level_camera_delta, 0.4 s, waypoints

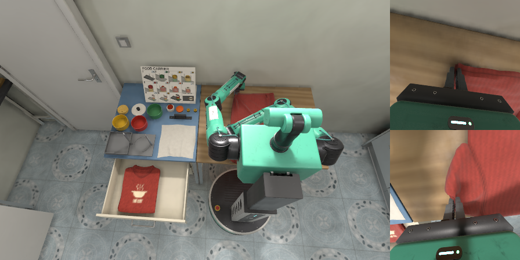R 144 1393 571, -5 100 0, 100 5 -6, 4. L 271 1420 1057, -1 100 9, 100 1 -5, 5. Base. Camera 1625, -4 89 45, 100 5 0

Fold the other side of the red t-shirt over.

R532456498500500506502 L511485499505500502501 B500500500
